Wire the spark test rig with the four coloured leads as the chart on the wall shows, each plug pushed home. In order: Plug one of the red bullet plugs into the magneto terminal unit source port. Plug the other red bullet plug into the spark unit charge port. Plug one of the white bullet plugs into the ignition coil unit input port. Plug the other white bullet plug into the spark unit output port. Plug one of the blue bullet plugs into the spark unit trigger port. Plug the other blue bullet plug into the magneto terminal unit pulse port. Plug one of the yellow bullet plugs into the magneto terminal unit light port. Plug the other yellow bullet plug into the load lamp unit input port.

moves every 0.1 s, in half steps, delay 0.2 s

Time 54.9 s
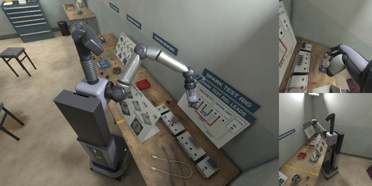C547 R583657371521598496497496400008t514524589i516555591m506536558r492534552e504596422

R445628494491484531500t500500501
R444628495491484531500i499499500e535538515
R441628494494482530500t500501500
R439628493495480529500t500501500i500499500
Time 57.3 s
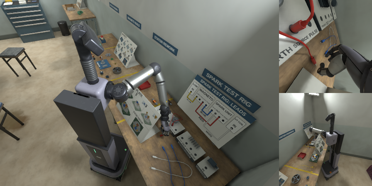C547 R550735367469594485543500410013t514521591i514558592m506536563r492534556e527633431

R500550500497510505500e522542482
R500542500498506504500
R498534499
R498522499
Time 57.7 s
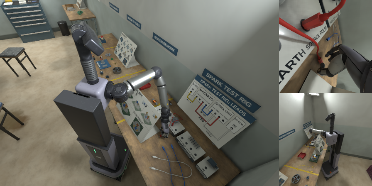C547 R550743367464592485538500408013t514521591i514558592m506536563r492534556e530640429

hold
R499502502
hold
hold
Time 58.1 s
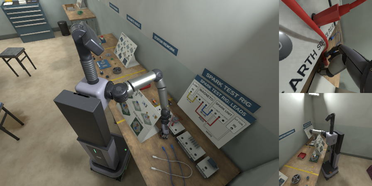C547 R550747367464592485537500407013t514521591i514558591m506536563r492534556e531644428

hold
Rt501504500i501496500
Ri501495500
hold
Rt500503500i500495500
Ri500495501
Rt500502500
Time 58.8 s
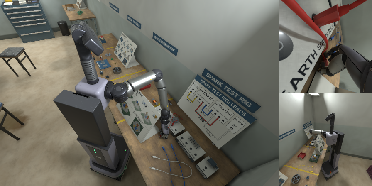C547 R550747367464592485538500407008t515524591i515553591m506536563r492534556e531644428

Rt500502500i501495500
Rt500501499i500497499
Rt501507496i502492495m500500498r500500498
Rt502513493i503488492m500500497
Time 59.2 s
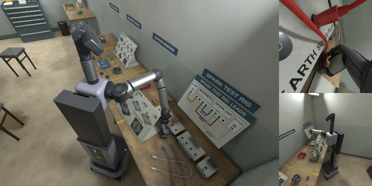C547 R550747367464592485538500407004t514526591i515549592m506536563r492534556e531643428

Rr500500497
Rt501507497i502494497m500500497
Rt500504498i501496498r500500498
Rm500500497r500500498
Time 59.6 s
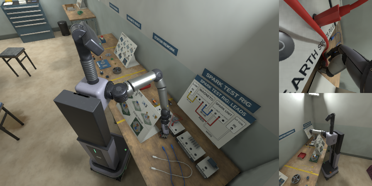C547 R550747367464592485538500407002t515528589i515547591m506537560r492534554e531644428

Rr500500498
Rt501507498i501493498m500500497r500500498
hold
Rm500500498r500500498
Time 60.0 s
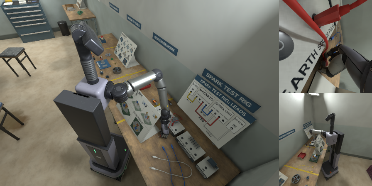C547 R550747367464592485538500407002t514527589i516548591m506537557r492534551e531644428

Rt501509497i501492496m500500498r500501498
Rt501511495i501491494m500501498
Rt502512494i502489493r500501499
Rt502511495i502490494r500501499
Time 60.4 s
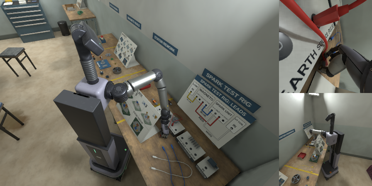C547 R550747367464592485538500407002t515527590i516547592m506537554r492534549e531644428

Rt501507497i501494497
hold
hold
R501468503498502490500
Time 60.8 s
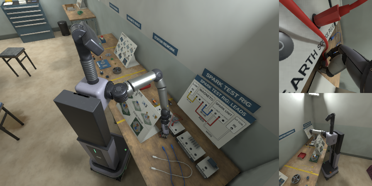C547 R550747367464592485538500407002t515528590i515547591m506538553r492536547e531644428

R504436506494504481500
R514402513492506470500
R522384519492506461500t501508497i501493496
R534374526495504455500
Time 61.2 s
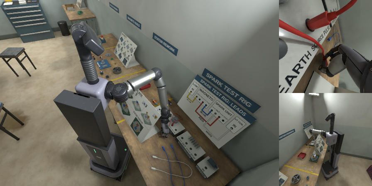C547 R551743367468593485537497407002t515527590i515547591m506538553r492536547e529641431

R541370531497502452500t502509496i502491495
R548370534500500449500t501511495i502490494
R550370535501500447500t501513494i502489493
R550372535504500446500t502514493i502487492
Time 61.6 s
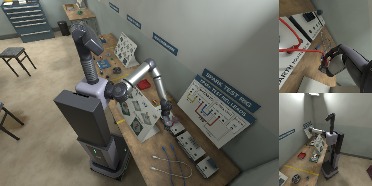C547 R557723371491598482532485406002t515527590i515547591m506538553r492536547e518629440

R550372533505498444500t503515492i501486491
R553374528506498441500
R557382519507500439500
R563412488510504438500
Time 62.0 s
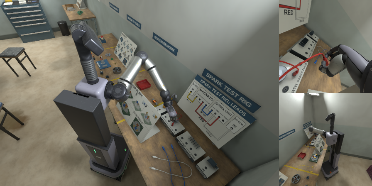C547 R567700377523596483526477406002t515528590i516547591m506538553r492536547e504620446

R569450454510508438500
R568500420510512447500
R559538397509514458500
R548564388509512467500e610596460
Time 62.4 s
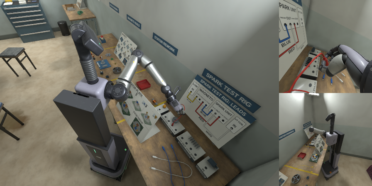C547 R579684376555582486515474405002t515528590i516547591m506538553r492536547e500621448

R536576384509510469500e605602449
R532584384509508471500e598604436
R526590386513506473500e591602422
R524596391515504474500
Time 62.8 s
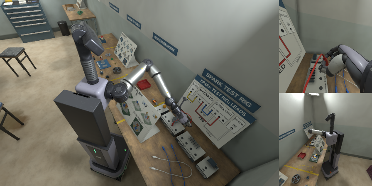C547 R589692358572568486503477403002t515528590i516547591m506538553r492536547e518636442

R518600398518502473500
R513600413520498472500
R511592432523496471500
R507574459522492473500
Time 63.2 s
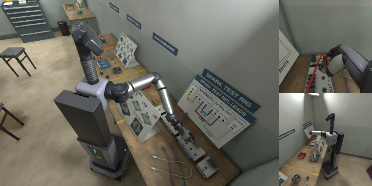C547 R594708340581557488497484401002t515528590i516547591m506538553r492536547e531654428

R504554482521490475500
R500530496513492482500
Rt502511495i502490495
R499504502t501506497i501494497r500501499
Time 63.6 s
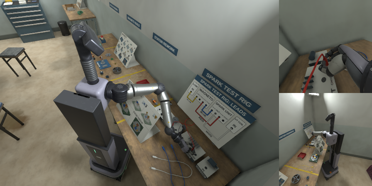C547 R596721331590543498499497400002t515528590i516547591m506538553r492536547e537663414

hold
hold
hold
hold
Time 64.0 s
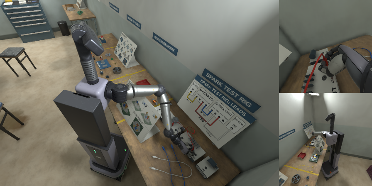C547 R596723331592539501501500400003t515527590i515547591m506538553r492537546e538664412

hold
hold
hold
hold
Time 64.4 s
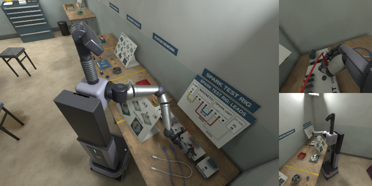C547 R596723331592539501501500400003t515527590i515547591m506538553r492537546e538664412

hold
hold
hold
hold
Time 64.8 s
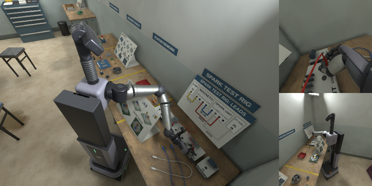C547 R596723331592539501501500400003t515527590i515547591m506538553r492537546e538664412

R503502512499500506500
R507506521497500510500
R512510530497500514500
R513510533497500514500
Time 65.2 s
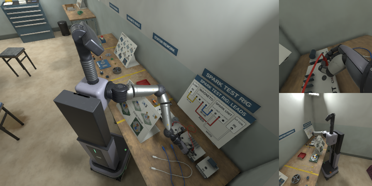C547 R596723331592540501501500400003t515527590i515547591m506538553r492537546e538664412

R509514527498500513500
R506516519498500508500
hold
R500506504499500502500
